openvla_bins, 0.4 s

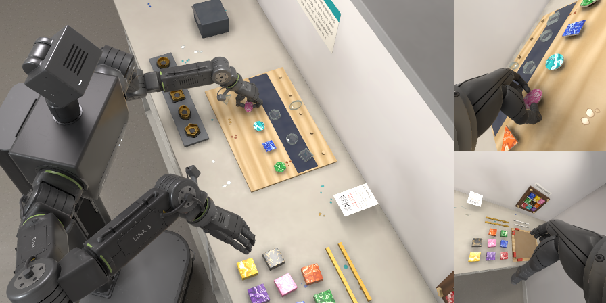R 3 181 1159, 1 52 85, 97 20 -14, 81, tips 13 -10 103, 18 89 104, 3 90 105, -11 90 102, -24 88 86. L 77 -158 1869, 2 52 86, -100 -5 5, 15, tips 14 -19 91, 14 -58 92, 6 -37 54, -8 -35 49, -18 -34 45. Base. Camera 1531, -2 -52 -85

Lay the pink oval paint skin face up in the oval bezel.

128 128 128 128 128 128 255 128 128 128 128 128 128 128 128 128 128 128 128 128 128 128 86 123 112 127 116 108 2 128 128 128 128 128 128 128 128 128 128 128 128 128 128 128 128 128 128
